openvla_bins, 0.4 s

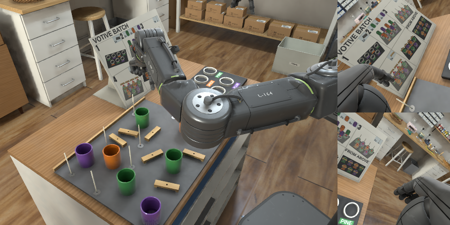R 285 -403 1041, 0 79 62, -59 -50 63, 81, tips 13 -10 103, 18 89 104, 3 90 105, -11 90 102, -24 88 86. L -73 -109 894, 5 77 63, 43 56 -71, 81, tips 13 11 103, 20 -89 104, 6 -90 105, -9 -33 55, -18 -32 51. Base. Camera 662, 1 -79 -62

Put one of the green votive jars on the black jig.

128 128 128 128 128 128 255 128 128 128 128 128 128 128 128 128 128 128 128 128 128 128 115 130 122 124 122 132 255 128 128 128 128 128 128 128 128 128 128 128 128 128 128 128 128 128 128
